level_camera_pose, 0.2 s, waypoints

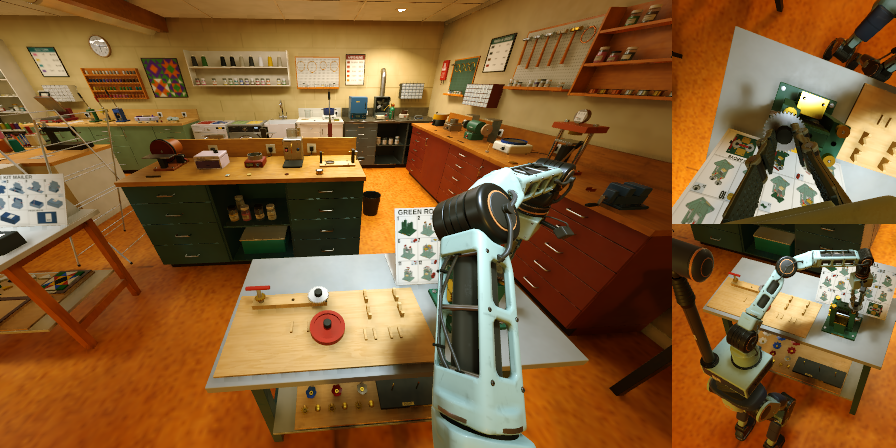R 503 464 508, 1 100 1, -79 1 -62, 27. Base. Camera 678, 0 54 84, 100 0 0
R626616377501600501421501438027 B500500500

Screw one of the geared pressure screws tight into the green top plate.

R625616377500600501405500469021
